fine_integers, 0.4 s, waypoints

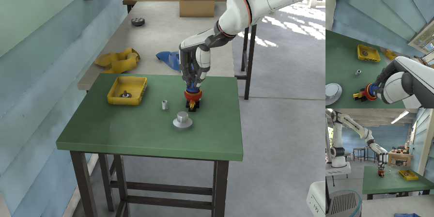R 410 -471 942, 4 -4 -100, 61 -79 5, 2, tips 21 54 177, 30 80 179, 6 75 178, -18 72 172, -39 75 155. Camera 602 472 1458, -8 -84 -54, -99 12 -4
40965,-47086,94184,29278,9905,316,238,2149,5400,17709,3021,8027,17858,574,7510,17776,-1782,7228,17243,-3908,7457,15525

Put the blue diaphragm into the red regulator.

40837,-47056,93098,29289,9908,236,28,2272,5740,17630,2986,7652,17743,573,7503,17778,-1782,7221,17244,-3898,7427,15523
